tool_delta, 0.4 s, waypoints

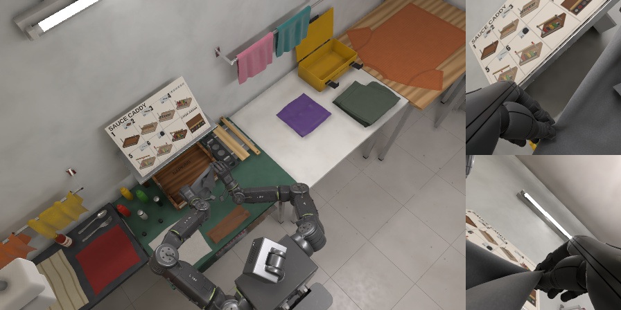R -252 1484 761, -64 -4 77, 3 -100 -3, 0, tips 14 38 105, 20 47 107, 4 41 107, -10 38 102, -23 39 92. L -381 1517 646, -33 86 40, 55 52 -66, 0, tips 12 -33 106, 18 -43 106, 3 -41 107, -10 -39 102, -23 -40 92. Base. Camera 1821, -9 87 48, 99 10 0

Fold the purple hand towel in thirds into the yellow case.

R500497489537500500500t501520493i497487495m500493497r500500500l500500500 L500503489496500500500t502478492i499512495m501508496l500500500 B500500500
